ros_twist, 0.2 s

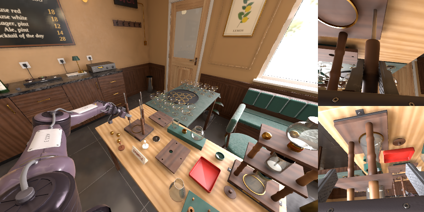R 549 -437 212, 24 67 -70, -94 34 1, 110. L 615 625 141, 70 -12 -70, 17 98 0, 22. Base. Head 30 33. Camera 132 46 697, 72 42 -55, 51 -86 0

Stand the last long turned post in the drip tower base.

right_twist: {linear: {x: 0.000, y: 0.000, z: 0.000}, angular: {x: 0.00, y: 0.00, z: 0.00}}
right_gripper: {position: 0.110}
left_twist: {linear: {x: -0.002, y: 0.004, z: -0.161}, angular: {x: 0.00, y: 0.00, z: 0.00}}
left_gripper: {position: 0.001}
cmd_vel: {linear: {x: 0.000, y: 0.000}, angular: {z: 0.00}}
head: {pan: 0.00, tilt: 0.00}
